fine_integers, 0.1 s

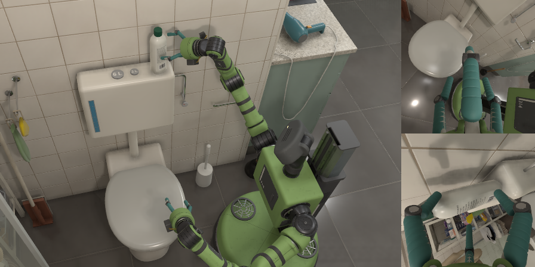R 432 -507 698, 60 -62 -50, -67 -5 -74, 102. L 526 8 370, 1 -81 -59, -37 -55 75, 75. Camera 729 710 1846, -21 -55 -80, -96 27 7
43152,-50732,69804,-16009,20900,-15057,10200,52608,808,37006,21672,-4130,2188,7457

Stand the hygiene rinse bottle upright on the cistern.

41125,-48660,71493,-16021,20930,-15036,10200,52604,821,37009,21672,-4129,2195,7458
